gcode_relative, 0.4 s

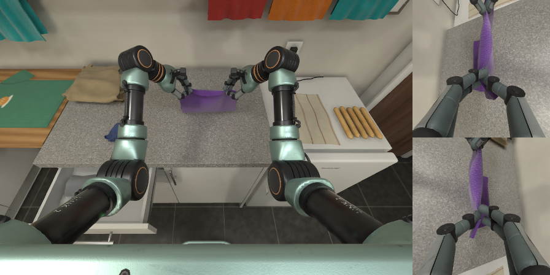R 666 -86 346, 39 51 -76, 89 -1 46, 0, tips 0 -9 146, 12 4 147, -12 7 147. L 666 71 346, 39 -52 -76, -89 1 -46, 0, tips 0 8 145, 12 5 144, -12 -6 147. Base. Head 0 56. Camera 118 0 830, 56 0 -83, 0 -100 0

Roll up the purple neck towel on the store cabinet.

T1 G91 G1 X3.3 Y0.0 Z-2.0
T2 G91 G1 X3.3 Y0.0 Z-2.0 A0.0 B0.0 C0.0 S0.3
M100 (base) 72.9 0.0 0.0
